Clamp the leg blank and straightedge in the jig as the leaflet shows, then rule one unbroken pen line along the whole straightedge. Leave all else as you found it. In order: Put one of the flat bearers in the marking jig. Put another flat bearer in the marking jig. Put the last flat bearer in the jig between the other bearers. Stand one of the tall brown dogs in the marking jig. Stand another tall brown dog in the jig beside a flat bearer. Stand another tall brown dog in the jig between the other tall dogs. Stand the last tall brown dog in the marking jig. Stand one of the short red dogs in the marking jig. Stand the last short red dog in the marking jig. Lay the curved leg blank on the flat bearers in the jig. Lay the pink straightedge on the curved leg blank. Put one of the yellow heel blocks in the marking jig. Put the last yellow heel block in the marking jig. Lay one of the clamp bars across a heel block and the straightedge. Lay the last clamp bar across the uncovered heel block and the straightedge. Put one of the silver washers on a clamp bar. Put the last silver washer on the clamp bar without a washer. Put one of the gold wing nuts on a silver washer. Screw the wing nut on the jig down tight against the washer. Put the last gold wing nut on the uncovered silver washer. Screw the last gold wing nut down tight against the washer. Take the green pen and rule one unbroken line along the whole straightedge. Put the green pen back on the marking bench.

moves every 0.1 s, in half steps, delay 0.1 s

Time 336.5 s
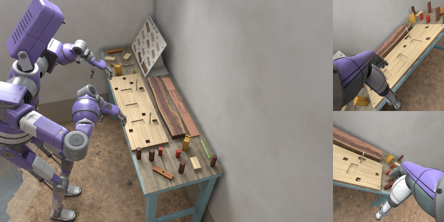C546 R451772495500600500600500502096t515488623i521606624m504606625r487607622e429728418 L418779589500600500400500498096t515512623i521394624m504394625r487393622e329767594

hold
R500506500e498518501 L500506500
R498520501501500502500e498556504 L500518500501500502500e494504506
R497538499499500503500e499592506 L497534499499500503500e492512510
R499548498e499608510 L498548501499500503500e487514517
R500554500500500500500e497612511 L496568500499500506500e486520511
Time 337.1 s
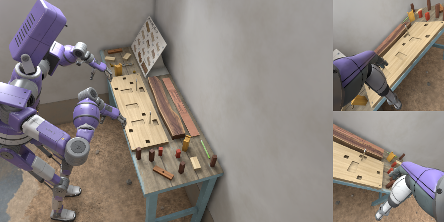C546 R451779494499600500600501502096t515488623i521606624m504606625r487607622e428744419 L418786589498600500400498498096t515512623i521394624m504394625r487393622e327769596

R501554502e496606512 L491578501499500510500e489530505
R500548500e497592514 L490574499499500510500e494536499
R500540500e498578513 L493562500500500507500e497536499
R500540500e498576513 L493558500500500507500e498536501
R500540500e499574514 L491556501500500507500e498536501
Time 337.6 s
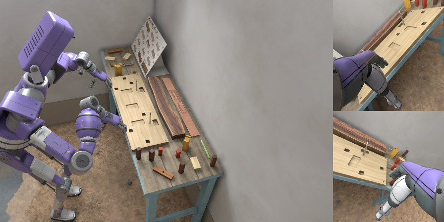C546 R451792494499600500600501502096t515488623i521606624m504606625r487607622e427767422 L415805589490600499401490498096t515512623i521394624m504394625r487393622e326777596

R500540500e498570513 L491556501500500507500e498536501
R500540500e504560510 L493556500500500507500e498538501
R501538502499500498500e508546505 L493552500500500504500e498536501
R501542502e510540501 L493554500500500504500e497536499
R500542500e511536498 L493550500500500504500e500536500
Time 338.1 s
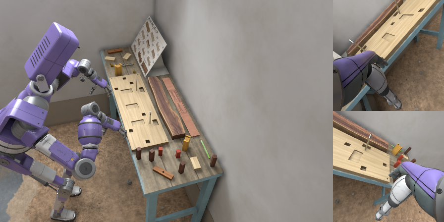C546 R451802495499600500600501502096t515488623i521606624m504606625r487607622e428782424 L413819589485599500401485498096t515512623i521394624m504394625r487393622e325787596

R500534500e513532499 L496540500500500504500e503536505
R502518499e513522502 L497524499e503526505
R502506499501500497500
hold
R498502501500500500500
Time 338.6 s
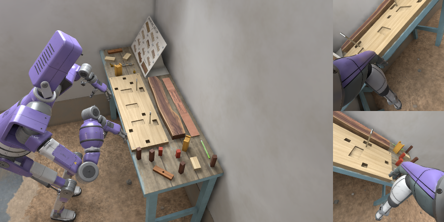C546 R451806494501600500600499502096t515488623i521606624m504606625r487607622e430786424 L412824589483599500401483498096t515512623i521394624m504394625r487393622e325792597

hold
hold
R507498484t500504501i500496501m500496500r500496500e500482477 L501498506498506501500t500496501i500504501m500504500r500505500
R514496466t500510501i500490501m500490500r500490500e498462452 L503492512498514501500t500490501i500510501m500510500r500510500
R524492440t500511501i500488501m500488500r500488500e492444423 L505486520497524499500t500489501i500512501m500512500r500512500
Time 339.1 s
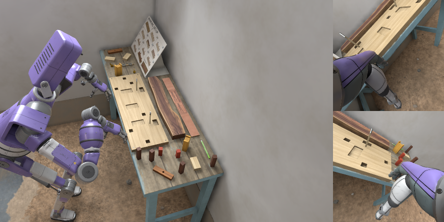C546 R452806491500600500600500502093t515493624i521600626m504601625r488602622e430783419 L412823591483598500402483502092t515507624i521400626m504399625r488399622e326791598

R530490423t500512500i500488500m500488500r500488500e477448409 L507480526498530497500t500488500i500512500m500512500r500512500
R537484407t500511500i500490500m500488500r500489500e458456401 L508476533498536497500t500492500i500506500m500507500r500506500
R539484399t500511500i500495500m500497500r500494500e442462402 L510474536496540498500t500489500i500505500r500506500
R541484395500502500500t500502500i500499500m500499500r500499500e434462407 L509474537496542498500t500498500i500501500m500502500r500502500
R541484395t500505500i500497500m500498500r500498500e429466419 L509474537496540498500t500496500i500502500r500504500
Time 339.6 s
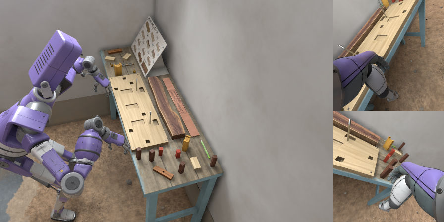C546 R461803468500600500600500502064t515509624i521587626m504589625r488587622e419771395 L415817599485599502407485534065t515492624i521412626m504410625r488411622e329786604

R542486397t501518498i500489499m500492499e429472431 L509476537496540498500t501481499i500511500m500507500
R543486394t500502500i500499500m500499500 L510476539497542499500t500499500i500501500m500502500
R543484394t500493500m500501500 L509474537499542498500t500505500i500499500m500502500
R543484394m500502500 L510474536498542497500t499510500
R541484398 L510474536496540498500
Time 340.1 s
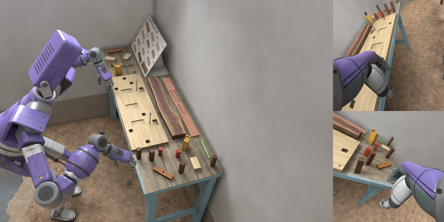C546 R472799441500600500600500502060t515510624i521585626m504586625r488586622e402763381 L417811608489599504425489566060t515490625i521415626m504414625r488414622e338780612

R541484395500502500500 L509474537496540498500
R541486395 L509474537499540498500
R541486398 L509476537499540498500
R541484395 L509474537496542498500
R543484394 L509474537496542498500
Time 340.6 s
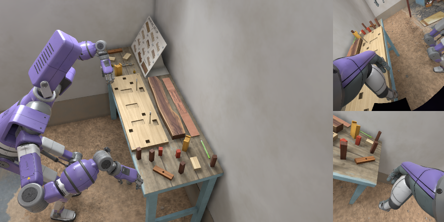C546 R482794414499600500600501501062t515508624i521585626m504585625r488586622e393758376 L419804618493600504454493588062t515492624i521415626m504415625r488414622e348772618

R541484395 L509474537499540498500
R541484398 L509476537499540498500
R541484398e515494505 L510476536496540498500
R542486397499502498500e524496509 L510474539496542498500
R539486406e528498511 L510474539499542498500
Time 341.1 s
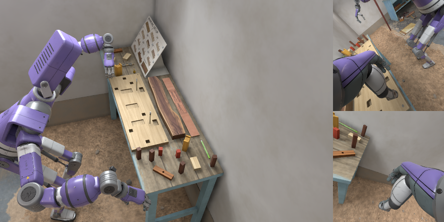C546 R492790387500600501600500500062t515508624i521585626m504585625r488586622e396756377 L422797627496600503488497599062t515492624i521415626m504415625r488414622e360760623

R532490422 L509474537499542498500
R523490441 L509474537496542498500
R515494463 L509476537496540498500
R507496481 L509478534499536498500
L508482528499532498500
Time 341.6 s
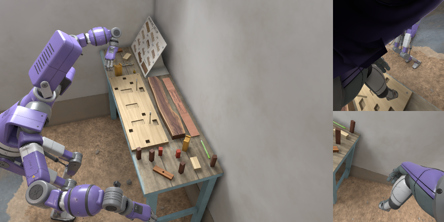C546 R498788373500600500600500500062t515508624i521585626m504585625r488586622e402756380 L425791637499600501524499597062t515492624i521415626m504415625r488414622e373745624

L505486520499524498500e534456491
L504488514499516498500
L502492508502508499500
hold
hold
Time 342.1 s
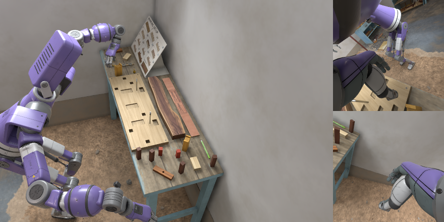C546 R498788373500600500600500500062t515508624i521585626m504585625r488586622e402756380 L425788640500600500536500593062t515492624i521415626m504415625r488414622e378738622

hold
B502502502
B508506508
B516513516
B524520525
R505502504 B531527533
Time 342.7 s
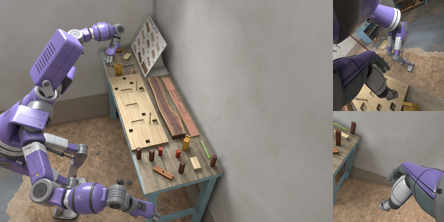C546 R505788381500600500600500503062t515508624i521585626m504585625r488586622e412756387 L425788645500600501534499594062t515492624i521415626m504415625r488414622e379738628

B537532539
B541536544
B543537545
B543538546
B541537545
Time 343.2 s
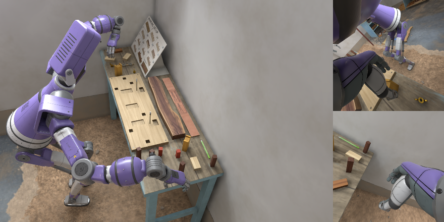C546 R540788425500600500598500518062t515508624i521585626m504585625r488586622e448756418 L422788674500600501519499598062t515492624i521415626m504415625r488414622e378738651

B538534541
B534529536
B528524530
B521518523
B513510513
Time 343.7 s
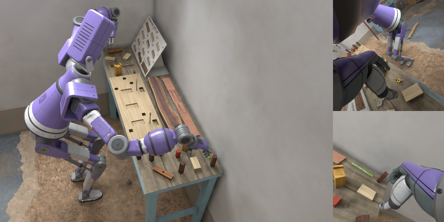C546 R565788468500600500595500531062t515508624i521585626m504586625r488586622e473756446 L414789699500600500506500600062t515492624i521415626m504415625r488414622e374738669

hold
hold
hold
hold
hold
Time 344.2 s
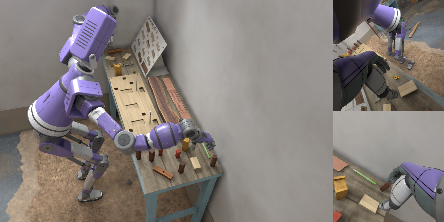C546 R567788472500600500595500532062t515508624i521585626m504585625r488586622e474756448 L413788701500600501505499600062t515492624i521415626m504415625r488414622e374738670

hold
hold
hold
Lt500501500i500498500
Lt500506501i501492501m500495501r500510498
Lt500513500i502487500m501488500r500529487
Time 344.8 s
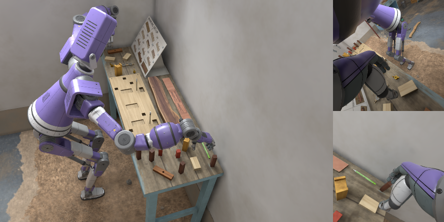C546 R567788472500600500595500532062t515508624i521585626m504585625r488586622e474756448 L413788702500600501505499600066t515494625i521411626m504413626r488417621e374738670

Lt500517499i502487500m502483500r502542464
Lt500514498i502488498m502485499r503532452
Lr502513462
hold
Lr500500494
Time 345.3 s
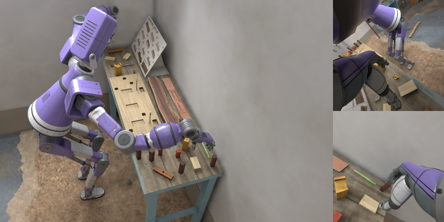C546 R567788472500600500595500532062t515508624i521585626m504585625r488586622e474756448 L413788702500600501505499600096t515512623i524394624m506394625r490460568e374738670

hold
Rt500499500i500502500
Rt500494501i501508501m500504501r500490498
Rt500487500i502512500m501512501r500472487
Rt500483499i502516499m502517501r502459464
Rt500486498i501510499m502515499r503468452
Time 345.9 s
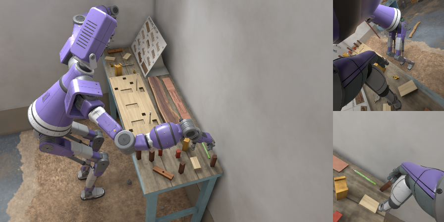C546 R567788472500600500595500532082t515498625i522596626m505594626r487563613e474756448 L413788702500600501505499600096t515512623i524394624m506394625r490460566e374738670

Ri501507498m501509499r502486462
hold
hold
R499518498t500501500i501500500m500499500r500500498 L499518498t500495501i500501500m500502500
R497538499500502500500t500506501i500495500m500493500 L496538498t500489501i500507501m500507500
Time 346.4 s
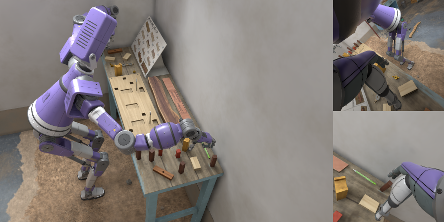C546 R567788472500600500595500532096t515488623i523602625m506606625r490540567e474757448 L413788702500600501505499600096t515512623i524394624m506394625r490460566e374739670

R494564499t500512501i500490500m500488500 L495564496500502500500t500485501i500511501m500512500
R493578497500504500500t500515501i500493499m500488500 L496578498t500487500i500514500m500513500
R492586495500504500500t500513500i500496498m500488500 L495586496500502500500t500495500i500512500m500512500
R495582496500504500500t500506500i500494499m500495500 L493582497499502498500t500495500i500505500m500505500
R496564498t500504500i500496500m500495500 L496562498499502498500i500504500m500505500
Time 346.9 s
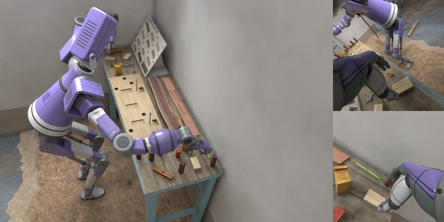C546 R566806472500600500596500529070t515505624i523591625m506590625r490540566e471762446 L412807701500600500506500600069t515495624i524412625m506411625r490460566e375742671

R497546499500502500500i500496500m500496500 L496544498t500491500i500503500m500502500r500500499
R497522499t500509500 L499522498t500499500i500502500r500500501
R499508498t500501500 Lm500501500r500500501
hold
hold
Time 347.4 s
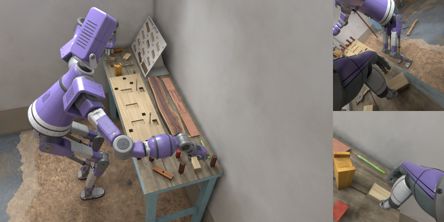C546 R565814471500600500596500528060t515510624i523586625m506585625r490540566e470764446 L412815700500600500507500600062t515491624i524415625m506414625r490460567e376743671

L501510502t500497500i500503500m500503500r500500499
L501524502t500495500i500505500m500505500
L501534502t500498500i500501500m500501500
L500538500t501489499i500505500m500505499r500500499
L500534500500502500500t500499500i500501500m500502500r500500501
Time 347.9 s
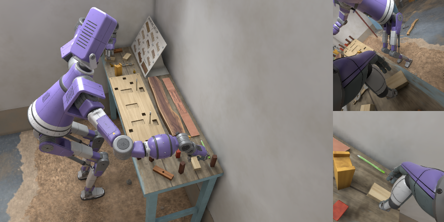C546 R565814471500600500596500528062t515508624i523586625m506585625r490540566e470764446 L412820701500600500507500600055t515488624i524418625m506418625r490460566e380744671

L500526500t500492500i500505500m500505500r500500499
L500514500t500504501i500499500m500499501r500500501
Lt500503500i500499500
Lm500498500
hold
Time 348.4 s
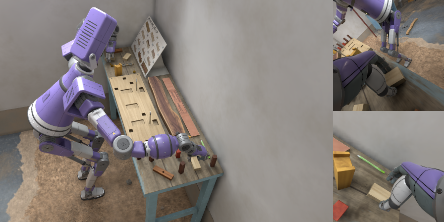C546 R565814471500600500596500528062t515508624i523586625m506585625r490540566e470764446 L412824701500600500508500600051t515486625i524420625m506420626r490460566e382745671

Lt500497500i500503500m500503500
Lt500494500i500505500m500505500
Li500505500m500505500
Lt500496500i500505500m500505500
Lt500496500i500505500m500505500
Li500505500m500505500
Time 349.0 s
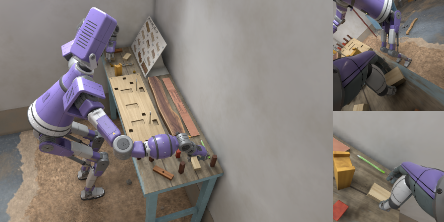C546 R565814471500600500596500528062t515508624i523586625m506585625r490540566e470764446 L412824701500600500508500600039t515480624i524427625m506426625r490460566e382745671

Lt500501500i500501500m500502500
Lt500492499i499503499m500503499r500500499
Lt501482496i499507498m500507497r500500497
Lt502475494i499511498m500510497
L502498499t502477494i499511498m500510497r500500497
L502482499t502477494i499512497m500511496r500500497
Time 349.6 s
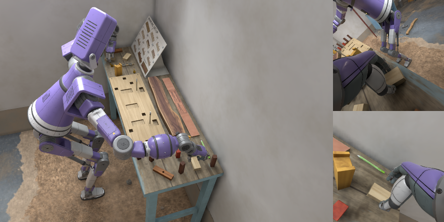C546 R565814471500600500596500528062t515508624i523586625m506585625r490540566e470764446 L412824701500600500507500600035t515478624i524429625m506428625r490460563e382745671

L502460496r500500497
L506434487500498500500r500500497
L510418475498496501500
L521412454498494501500m499511497r500499497
L530416435500492500500
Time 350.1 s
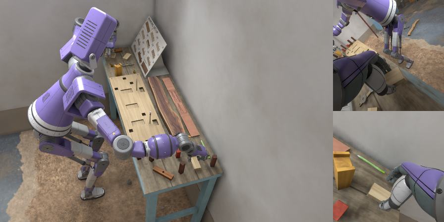C546 R565814471500600500596500528062t515508624i523586625m506585625r490540566e470764446 L414808695500600500505500600034t515478624i524429625m507429625r490459559e371745670

L540432417500488500500
L545452405498486501500r500499498
L548470398498486501500
L550482394497486499500
L550492394497486499500
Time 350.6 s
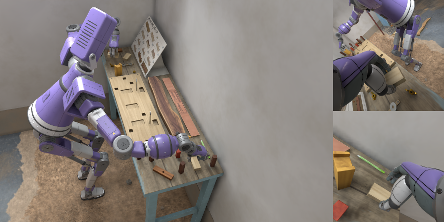C546 R565814471500600500596500528062t515508624i523586625m506585625r490540566e470764446 L425796671500600501494499600034t515478624i524429625m506429625r490458556e362755668

L552498390497484499500
L552502390497484499500
L551502389497486499500
L551502391497486499500
L552504393497484499500
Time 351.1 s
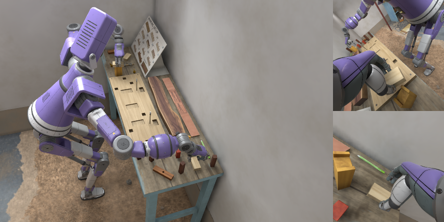C546 R565814471500600500596500528062t515508624i523586625m506585625r490540566e470764446 L438795643500600502482498598034t515478624i524429625m506429625r490458556e365750669

L551510391496484500500e547432511
L550518394497486499500
L550532394497486499500
L546542404496486498500
L538560420496488498500
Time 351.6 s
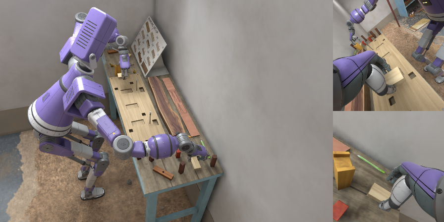C546 R565814471500600500596500528062t515508624i523586625m506585625r490540566e470764446 L451801617499600501470499595034t515478624i524429625m506429625r490458556e383731670

L528568443497492499500
L516562469
L507546489
L501526497499498498500
L500510500
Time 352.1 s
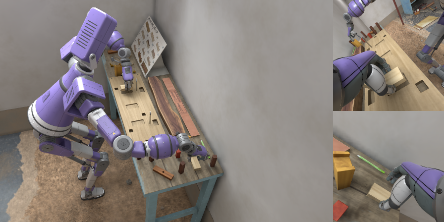C546 R565814471500600500596500528062t515508624i523586625m506585625r490540566e470764446 L454813609500600500466500594034t515478624i524429625m506429625r490458556e396729669

hold
hold
L500502500
L500506500
L500510500
L501510502
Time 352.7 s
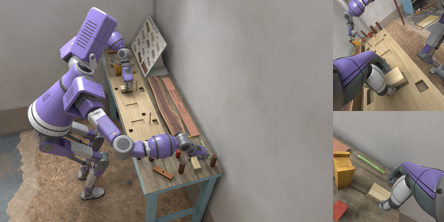C546 R565814471500600500596500528062t515508624i523586625m506585625r490540566e470764446 L454814609500600500466500594034t515478624i524429625m506429625r490458556e397729669

L501512502
L501512502
L500512500503500501500
L500510500
L500510500
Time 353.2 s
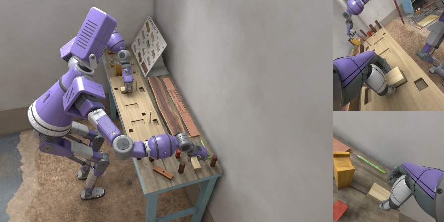C546 R565814471500600500596500528062t515508624i523586625m506585625r490540566e470764446 L455817609500600501466499594034t515478624i524429625m506429625r490458556e399729668

L500512500
L500510500
L500510500
L500510500
hold
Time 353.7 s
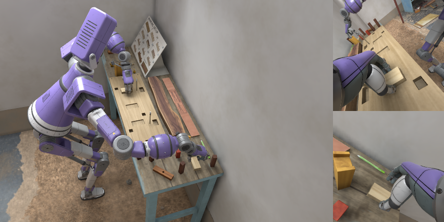C546 R565814471500600500596500528062t515508624i523586625m506585625r490540566e470764446 L455820609500600501466499594034t515479624i524429625m506429625r490458556e400730668

L500500500
hold
hold
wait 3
R498512501t500505500i500495500m500495500
R499524503
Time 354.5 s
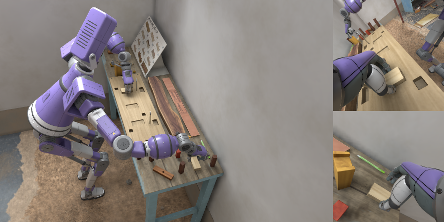C546 R565815471500600500596500528062t515509624i523586625m506585625r490540566e470764446 L455820609500600501466499594034t515479624i524429625m506429625r490458556e400730668

R498534504t500501500i501500500m501500500
R499538503t500509499i500496499m500496499r500500499
R498534501t500501500i500498500m500499500r500501500
R498526501t500507500i500496500m500495500
R500514500t500497500i500501500m500501500r500500501
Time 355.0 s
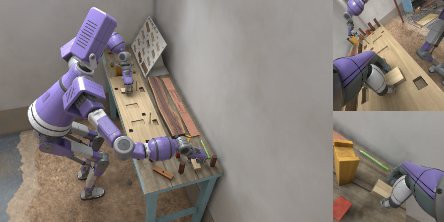C546 R565823472500600500596500528049t515516624i524580625m506580625r490540566e470767447 L455820609499600501466499594034t515479624i524429625m506429625r490458556e400730668

R500506500500502500500i500501500
Rm500502500
hold
Rt500503500i500497500m500498500 Lt502482496i499508499m500508498r500499500
Rt500505500i500495500m500495500 Lt501494499i500503499m500503499
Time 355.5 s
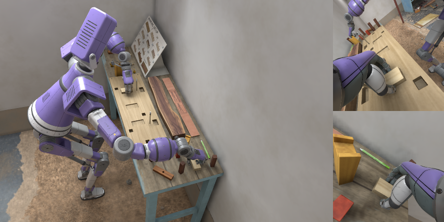C546 R565824472500600500596500527051t515514624i524580625m506580625r490540566e470767447 L455820609500600501466499594034t515479624i524429625m506429625r490458556e400730668

Rt500505500i500495500 Lt500501500i500499500m500499500r500501500
Rt500504500i500495500m500495500 Lt500501500i500499500m500499500r500501500
Rt500503500i500495500m500495500 Lt500501500i500498500m500498500
Rt500503500i500495500m500495500 Lt500502500i500497500m500497500
Rt500499500i500495500m500495500 Lt500505500i500494500m500493500r500500502
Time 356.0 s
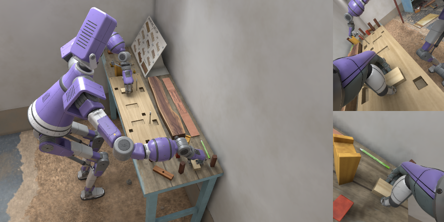C546 R565824472500600500596500527038t515519624i524572625m506572625r490540566e470767447 L455820609500600501466499594040t515482625i524427625m506427625r490458556e400730668

Rt500504500i500499500m500499500r500500499 Lt500510500i500488500m500487500r500501505
Rt501514498i499496499m500496499r500500497 Li500486500m500486500r500502506
Rt502523495i499492498m500493497 Li499488500m500488500r500501506
Rt502523494i499490497m500490496r500500497 Li500498500m500492500r500500505
Rt501523494i499487497m500488496r500500497 Li500503500m500496500
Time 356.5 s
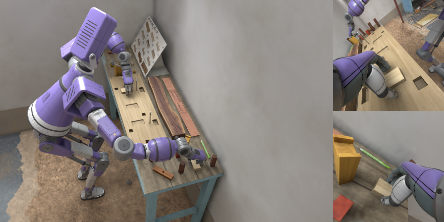C546 R565824472500600500596500527035t516522624i524571625m506572625r490540563e470767447 L455820609500600501466499594066t515491625i523411625m506410625r490460564e400730668

R500498500r500500497 Lm500499500r500500502
R500482500r500500497 L500500500m500501500
R501462502t502523494r500501497 L500498500m500502500
R499436503500498500500 Lm500503501
R496416505r500501498 L500496500m500504501
